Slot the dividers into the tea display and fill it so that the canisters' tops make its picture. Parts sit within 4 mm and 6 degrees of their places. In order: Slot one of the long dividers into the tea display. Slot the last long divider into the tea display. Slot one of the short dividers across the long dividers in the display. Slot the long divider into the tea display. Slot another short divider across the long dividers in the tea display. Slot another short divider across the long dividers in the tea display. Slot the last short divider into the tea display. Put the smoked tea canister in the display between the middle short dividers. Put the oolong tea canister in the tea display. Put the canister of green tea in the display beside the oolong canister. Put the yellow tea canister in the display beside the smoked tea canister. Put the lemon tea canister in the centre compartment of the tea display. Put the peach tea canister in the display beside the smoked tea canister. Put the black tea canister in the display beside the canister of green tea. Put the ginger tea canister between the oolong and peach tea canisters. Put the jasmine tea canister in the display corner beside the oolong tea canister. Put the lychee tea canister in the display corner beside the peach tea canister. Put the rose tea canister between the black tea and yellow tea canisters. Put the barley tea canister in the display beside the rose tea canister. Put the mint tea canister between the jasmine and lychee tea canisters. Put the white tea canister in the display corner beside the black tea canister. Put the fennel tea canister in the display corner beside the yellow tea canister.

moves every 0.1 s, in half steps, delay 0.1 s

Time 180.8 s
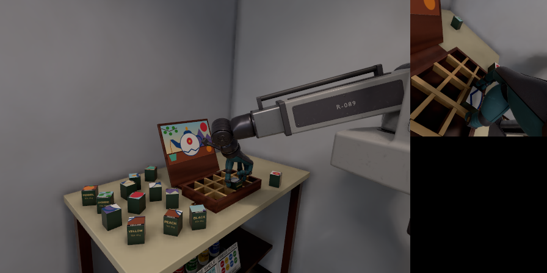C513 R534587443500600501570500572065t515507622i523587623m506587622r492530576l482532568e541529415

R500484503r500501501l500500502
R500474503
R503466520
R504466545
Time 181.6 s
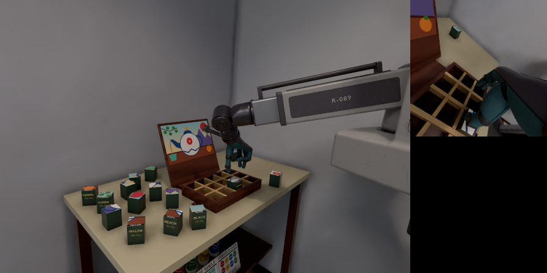C513 R535577457500600500570500572065t515507622i523587623m506587622r492531578l482532570e542522427

R509488614
R511488616
R511488616
R511490616503498500500
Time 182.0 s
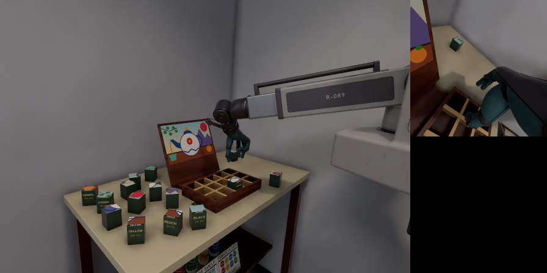C513 R537575480500600500569500572065t515507622i523587623m506587622r492531578l482532570e543519447

R510490617
R510490617500498500500
R511492616
R511492616502498501500
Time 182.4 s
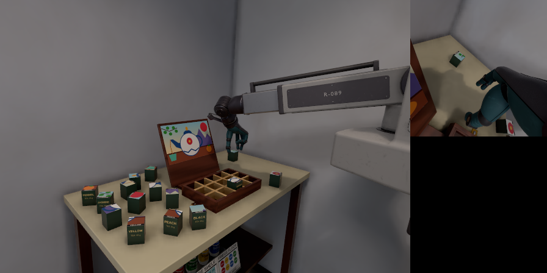C513 R539572504500600500568500573065t515507622i523587623m506587622r492531578l482532570e543518467

R511494616
R509496614
R509498614500498500500
R509502614
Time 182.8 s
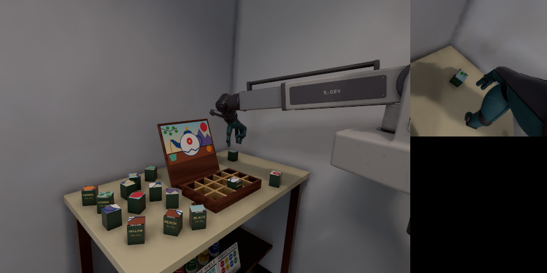C513 R542571527500600500568500573065t515507622i523587623m506587622r492531578l482532570e544517488

R509516599
R506532575
R505544544
R504546518
